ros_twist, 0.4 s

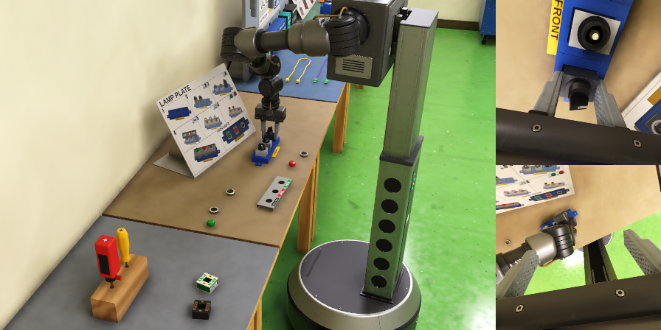R 452 -50 502, 0 0 -100, -14 -99 0, 110. L 381 35 39, 0 1 -100, 99 12 0, 39. Base. Camera -379 1968 1166, 35 -78 -52, -92 -40 0

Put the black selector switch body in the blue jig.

right_twist: {linear: {x: 0.000, y: 0.000, z: 0.000}, angular: {x: 0.00, y: 0.00, z: 0.00}}
right_gripper: {position: 0.110}
left_twist: {linear: {x: -0.001, y: 0.000, z: -0.001}, angular: {x: 0.00, y: 0.00, z: 0.00}}
left_gripper: {position: 0.054}
cmd_vel: {linear: {x: 0.000, y: 0.000}, angular: {z: 0.000}}
